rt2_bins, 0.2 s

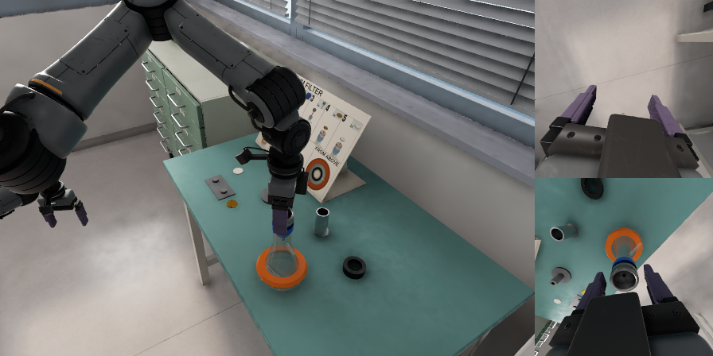R 116 -660 952, 0 0 -100, -96 28 0, 69. L 462 29 638, 0 0 -100, 0 -100 0, 94. Base. Camera -415 -592 1478, 78 -5 -62, -7 -100 -1

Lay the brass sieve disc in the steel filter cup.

0 130 129 142 128 128 126 68 128 128 128 128 128 128 0 128 128 128
